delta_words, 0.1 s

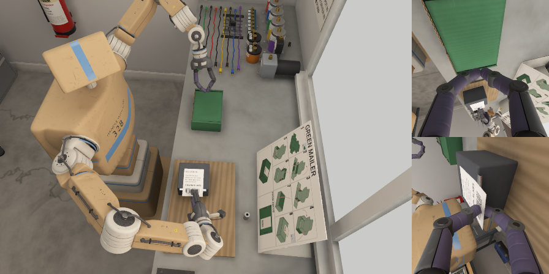R -32 1009 398, -23 45 86, -2 88 -47, 0, tips 0 -7 146, 0 7 146. L 16 940 853, 18 89 -43, 97 -24 -9, 0, tips 0 7 145, 0 -6 146. Base. Camera 1101, 1 84 54, 100 -2 0

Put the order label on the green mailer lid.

R up 4t500508497i500489495 L right 0 open 1t500497499i500504499 B500500500
